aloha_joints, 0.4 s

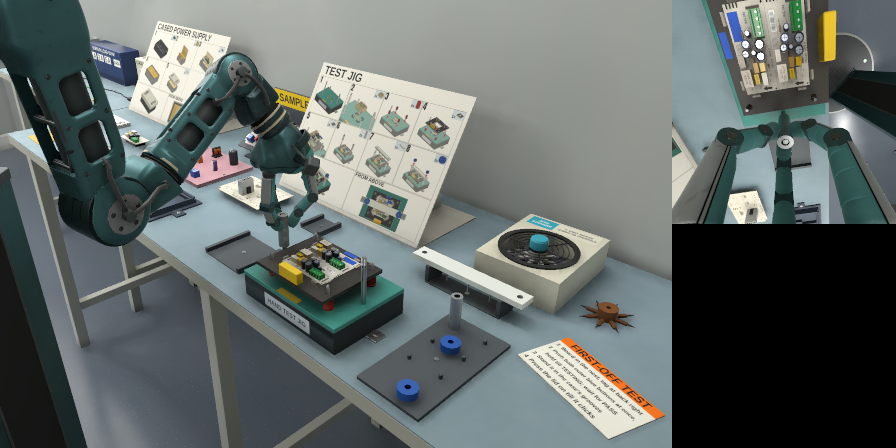R joints -55 1 123 -30 -96 -143, 304 223 120, -2 -4 -100, -99 -11 2, 11, tips 0 -13 151, 13 7 152, -12 7 151. Torso joints 743. Base. Camera 427 -644 567, -4 88 -46, 100 4 -1
[-0.959, 0.010, 2.147, -0.518, -1.681, -2.490, 0.07, 0.000, -0.013, 0.151, 0.013, 0.007, 0.152, -0.012, 0.007, 0.151, 0.743, 0.000, 0.000, 0.000]

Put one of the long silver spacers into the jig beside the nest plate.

[-0.959, -0.020, 2.085, -0.515, -1.598, -2.443, 0.00, 0.000, 0.003, 0.143, -0.010, -0.007, 0.135, 0.010, -0.003, 0.137, 0.743, 0.000, 0.000, 0.000]
